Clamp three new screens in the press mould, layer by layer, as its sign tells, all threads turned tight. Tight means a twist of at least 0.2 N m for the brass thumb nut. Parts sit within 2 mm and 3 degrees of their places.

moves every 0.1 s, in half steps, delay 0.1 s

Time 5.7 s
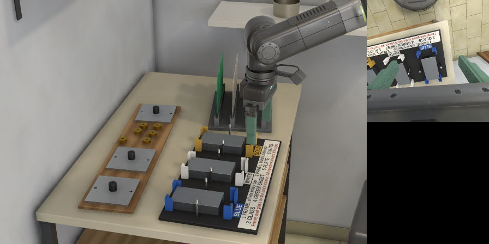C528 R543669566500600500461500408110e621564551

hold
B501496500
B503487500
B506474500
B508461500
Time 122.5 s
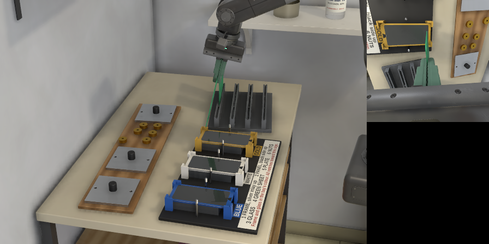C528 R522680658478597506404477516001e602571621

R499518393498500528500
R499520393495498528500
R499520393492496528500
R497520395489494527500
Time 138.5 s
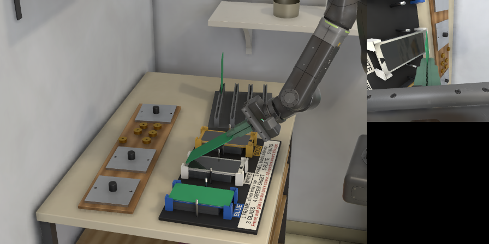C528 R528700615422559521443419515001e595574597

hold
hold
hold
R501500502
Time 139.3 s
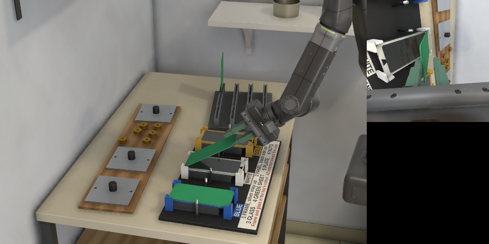C528 R528703615422559521443419515020e591576596

R522554495
R523552496
R520544496
R519534497
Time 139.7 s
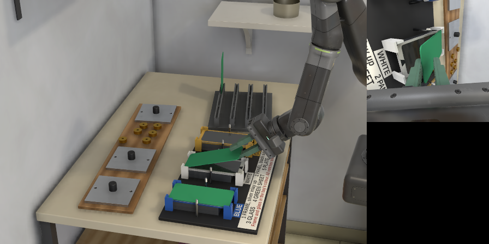C528 R533713614422559521443419515020e578586588

R516524497
R516514497
R516508497
R516504497
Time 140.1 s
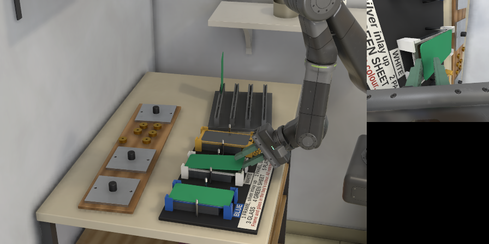C528 R536719613422559521443419515020e571593582

R514500498
R512500498
hold
hold
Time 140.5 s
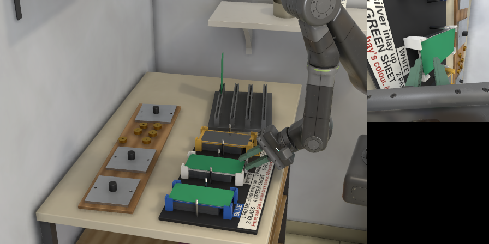C528 R539720612422559521443419515020e570595580

hold
R504486502
R507470502500500500504
R509454514499500498500
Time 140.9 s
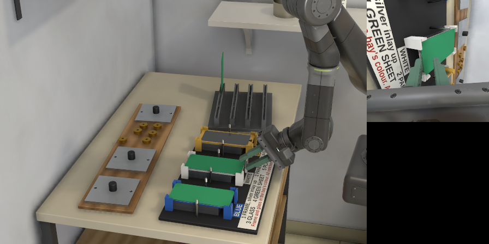C528 R539719612422559521443419515020e571594580

R508444528496498495500
R503450553492496491500
R499460577491494486500
R496470595494492481500
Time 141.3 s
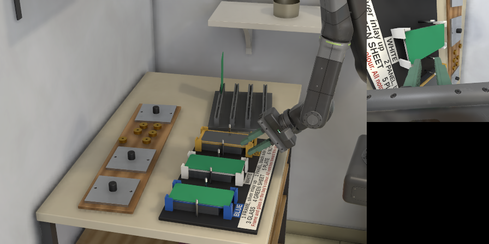C528 R540709618424563518440422517024e586579594

R494474602499490480500
R494476605502494477500
R494478605505498475500
R492478609506502474500
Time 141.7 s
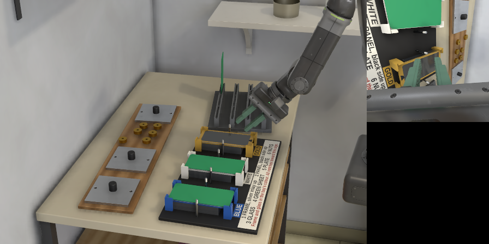C528 R539703640434574512428433515024e600571614

R492478609506506474500
R492476609505506475500
R491478610501506476500
R491478610498506476500
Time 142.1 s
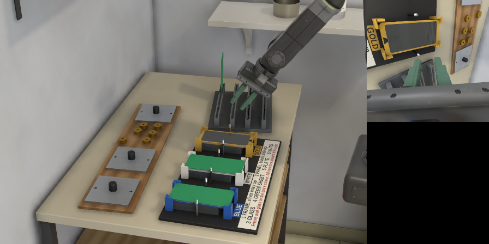C528 R537698663450585517416448514024e605570622

R493480606496504477500
R493480603493500477500
R492480601492498478500
R492480601492496481500
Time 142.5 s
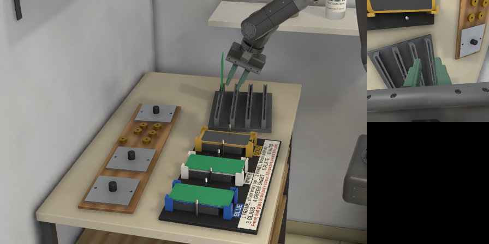C528 R535693687466593515408464518024e602573632

R492480601492496481500
R492478601492496481500
R492478601492496481500
R494480602492494481500
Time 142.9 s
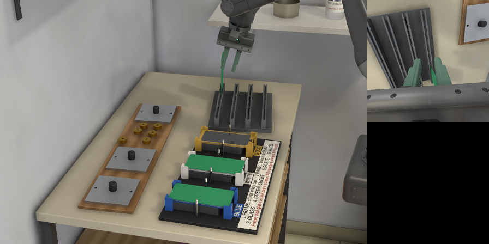C528 R533689709480598507404479517024e594581645

R494480602493494482500
R492480596496496483500
R494482586497498484500
R496486561499498490500
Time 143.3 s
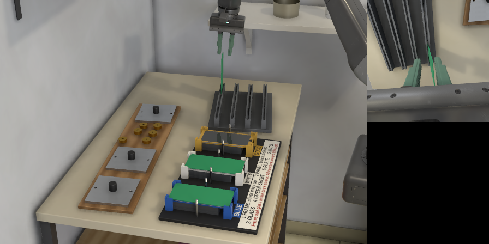C528 R531685732494600501401494514024e586594661

R498490538500498494500
R500492516
R500498503
hold
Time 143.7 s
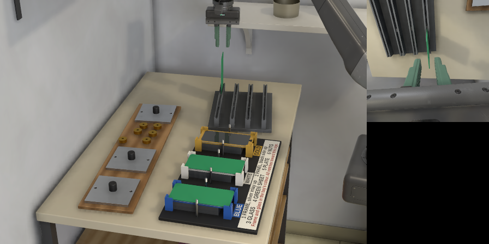C528 R531683742500600500401500513024e582602668

hold
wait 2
R500496494
hold
hold
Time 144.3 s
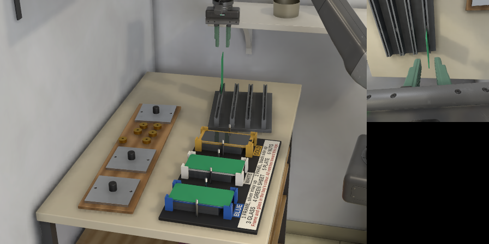C528 R530683742500600500401500513024e582601668

R500498497
hold
R500502497
R500516497
R502532496
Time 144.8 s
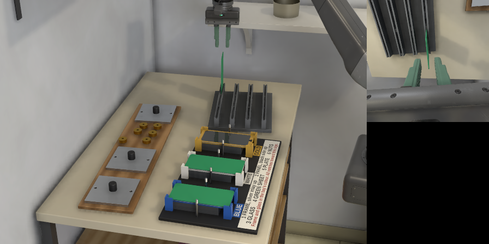C528 R530684742500600500401500513024e582601667

R502544496
R502548499
R502536499
R502520499
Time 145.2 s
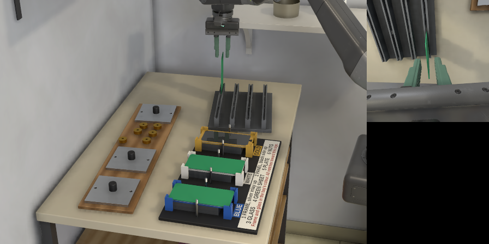C528 R530694742500600500401500513024e580604669

R502508496
hold
R500498497
R500498497500500500476
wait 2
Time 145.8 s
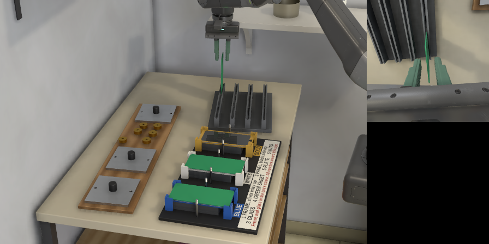C528 R530695742500600500401500513024e580605669

hold
hold
hold
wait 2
R502484499
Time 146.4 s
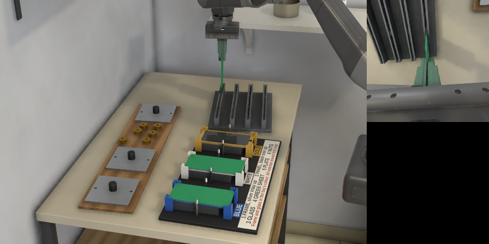C528 R530695741500600500401500513001e580605669

R502468499
R502444496
R499426490
R496424474
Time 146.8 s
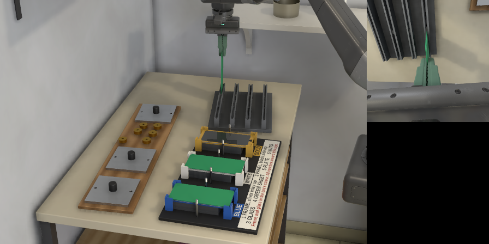C528 R530689741500600500401500513001e581603668

R498438454
R499462430501500504500
R499486412502502512500
R504504402504504520500
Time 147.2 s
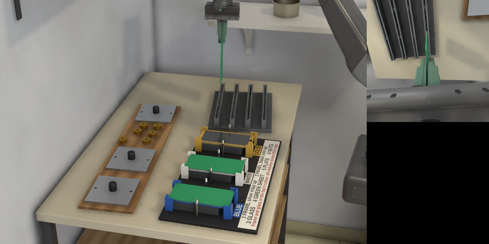C528 R530677732498600500401498513001e585594660

R510516400506506526500
R514522399510506528500
R515522401512508529500
R514522402513508531500
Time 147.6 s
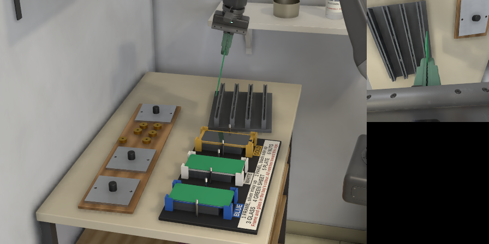C528 R531680711481598506403480516001e596579645

R514524402515508530500
R515526403516506528500
R514526405515506530500
R513524410510504531500
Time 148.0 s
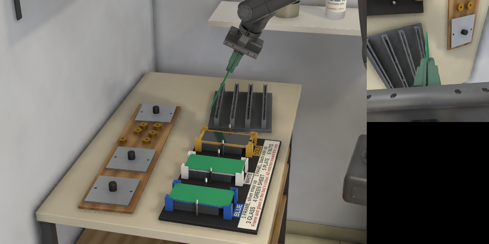C528 R534685690460590518411457518001e606571630

R513522416510502531500
R513524416504500533500
R510526410500498537500
R511524414498498535500
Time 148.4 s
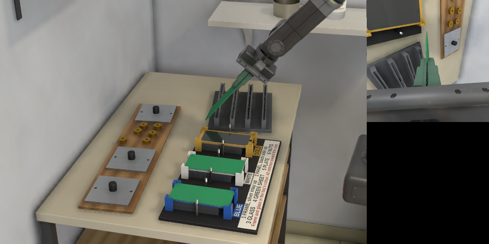C528 R537691671441577525424436516001e610569622

R510522418496496532500
R508516438497494524500
R503510461497496515500
R502504480499498508500
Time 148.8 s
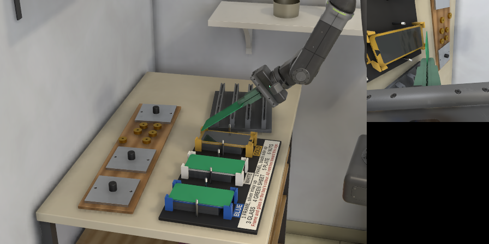C528 R539696654424561522440421515001e601571620

hold
hold
hold
hold
R501500502
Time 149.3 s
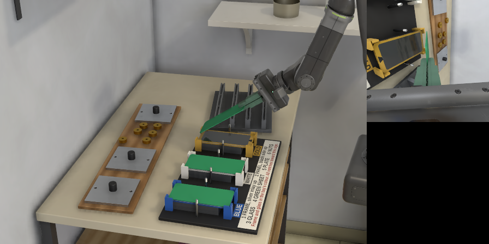C528 R539696652422559521443419515001e598572619

hold
R501500502
hold
hold
R499514498
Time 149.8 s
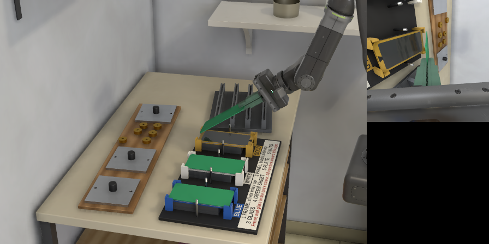C528 R539697652422559521443419515001e598573620

R496528498
R494528500
R497520500498500501519
hold
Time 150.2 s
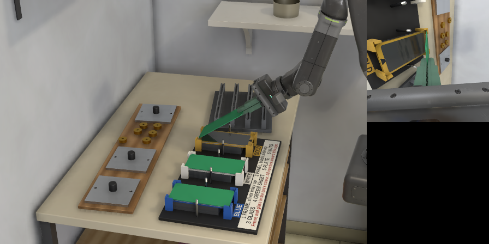C528 R538701652422559521443419515001e591576621

R503502500500500500500
hold
hold
hold
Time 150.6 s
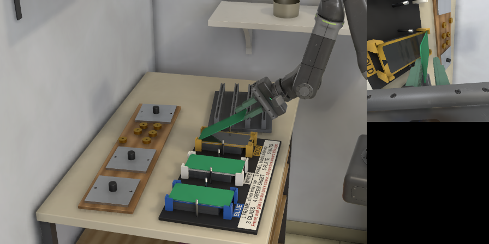C528 R538702652422559521443419515020e589577622

R502502499
R509516498
R516534497
R522548495
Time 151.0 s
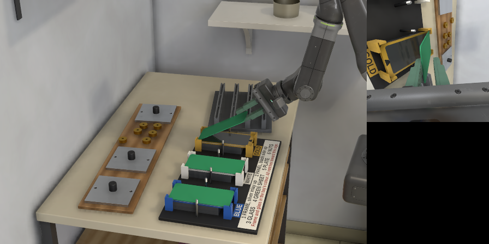C528 R539705652422559521443419515020e587579622

R523554493
R522550492
R519540494
R517528496
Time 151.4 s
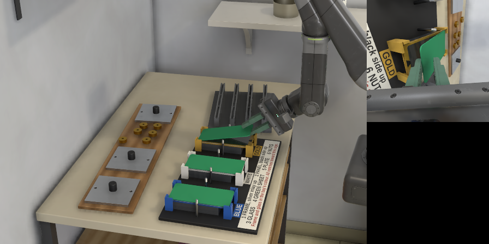C528 R544716650422559521443419515020e571590626

R517518496
R516512497
R515508496
R515502496
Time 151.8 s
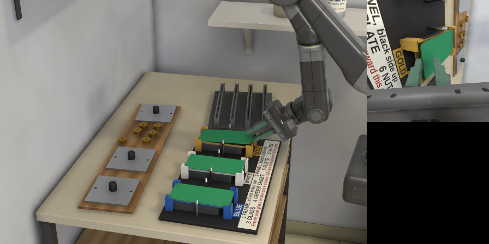C528 R547720650422559521443419515020e563598628

R513498497
R509498498
hold
hold
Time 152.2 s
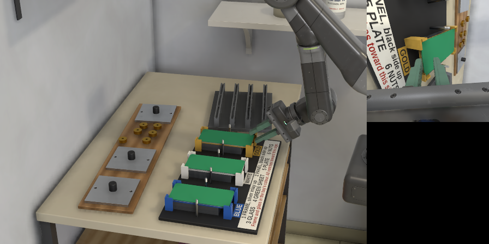C528 R549720649422559521443419515020e562600628

hold
R503486500
R501470502
R498452504502498499500
R492442506505498496530
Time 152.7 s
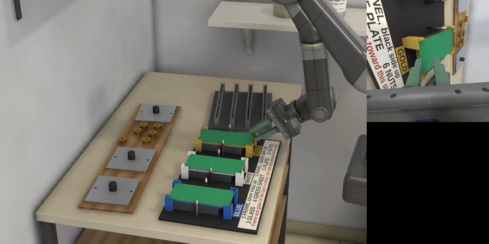C528 R549717649422559521443419515020e566595627

R479448518508494491500
R462464529511490485500
R450484543516486481500
R442500546519484476500
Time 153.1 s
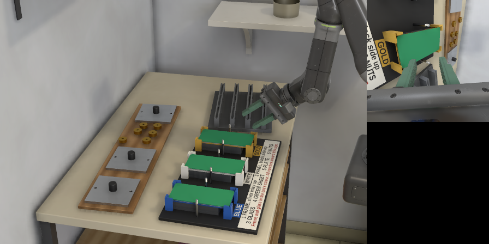C528 R544707653425563521438422508049e586579625

R439508549519484473500
R439508549518482472500
R442508549516482473500
R444508548515480471500
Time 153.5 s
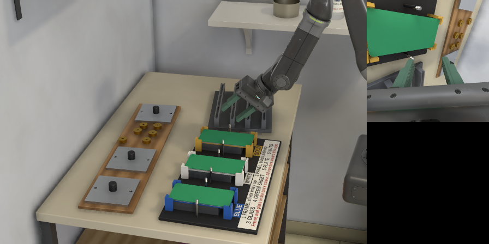C528 R530708664435573521424436489050e589578627

R444508545514478473500
R444506545512478474500
R445508547509476474500
R443506551505474475500
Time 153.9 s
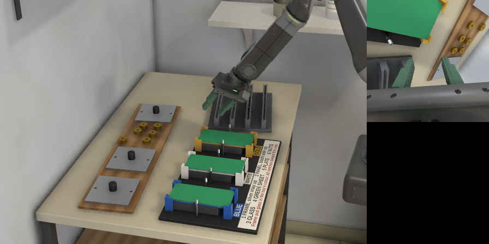C528 R517710674448583520416455470050e584582631

R439508552502474477500
R437510553502472477500
R436510554502470477500
R437508553500470479500
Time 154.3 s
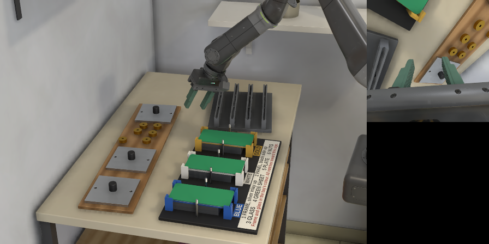C528 R504712686461591513417471452050e576590638

R439508552499470480500
R439508552500470482500
R439508552503470482500
R438508550506470482500
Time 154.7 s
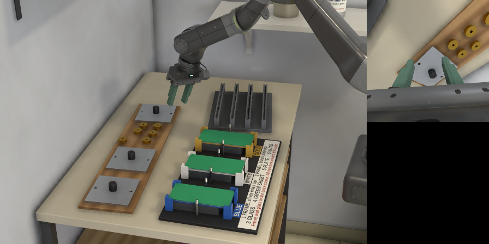C528 R490714698474596505427484434050e565604647

R441508548509472482500
R445508544508476485500
R458504531508482491500
R474502519506488495500
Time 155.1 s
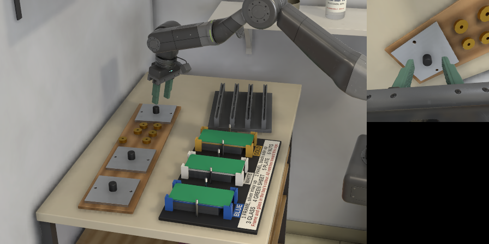C528 R477717708486599505441496419050e553624653

hold
R498498501
hold
hold
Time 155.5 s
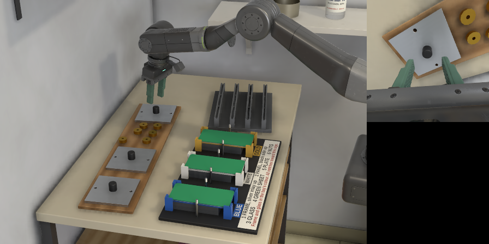C528 R473717711488599507446500416050e551630654

hold
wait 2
R503498497
hold
hold
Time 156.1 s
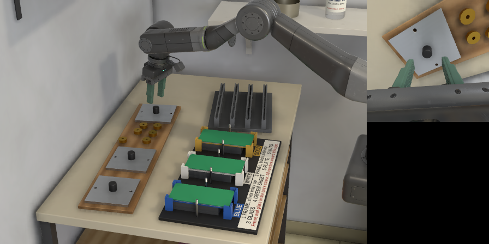C528 R473717711488599507446500416050e551630653

hold
R502512499
R503526500
R503540500
R503544500
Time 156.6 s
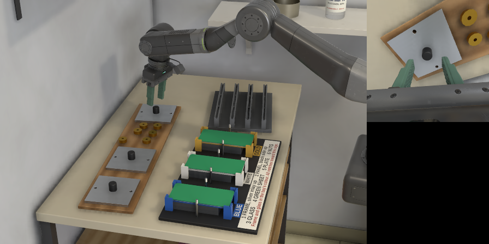C528 R473720711488599507446500416050e550631654

R502536499
R502520499
R502508499
hold
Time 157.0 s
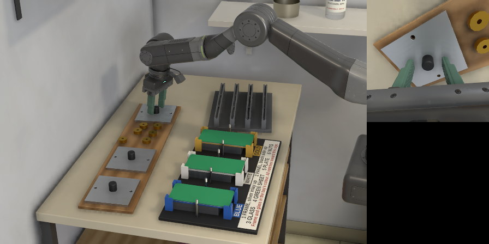C528 R473728711488599507446500416050e549635655

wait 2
R502498499500500500460
R502498499500500500460
R502498499500500500460
hold
